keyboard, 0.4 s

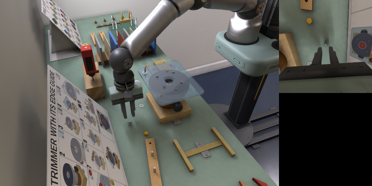R -67 603 574, 4 99 -10, -96 0 -30, 20. Base. Camera 641, -3 66 75, 100 5 0

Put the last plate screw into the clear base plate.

> f2
